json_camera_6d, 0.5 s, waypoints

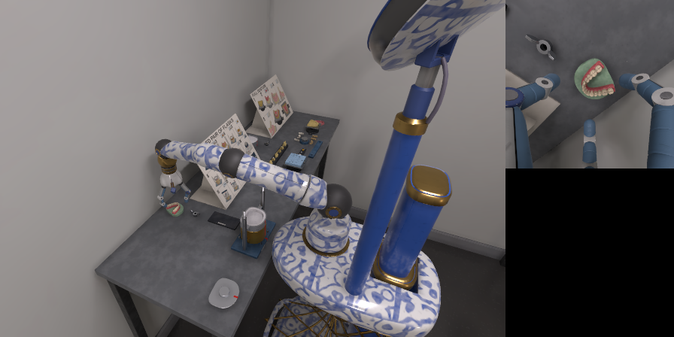R -335 128 1253, -1 81 58, -98 -12 15, 84, tips 0 -50 146, 43 25 147, -43 25 146. Base. Camera 902, 0 -82 -58
{"arm": {"position": [-0.335, 0.128, 1.253], "rotation": [-0.190, 0.571, -0.799, -0.982, -0.118, 0.150], "gripper": 0.084, "thumb": [0.000, -0.050, 0.146], "index": [0.043, 0.025, 0.147], "middle": [-0.043, 0.025, 0.146]}, "base": [0.000, 0.000, 0.000]}

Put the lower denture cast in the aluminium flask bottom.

{"arm": {"position": [-0.342, 0.175, 1.292], "rotation": [-0.210, 0.559, -0.802, -0.977, -0.136, 0.162], "gripper": 0.084, "thumb": [0.000, -0.051, 0.147], "index": [0.043, 0.025, 0.147], "middle": [-0.042, 0.024, 0.146]}, "base": [0.000, 0.000, 0.000]}
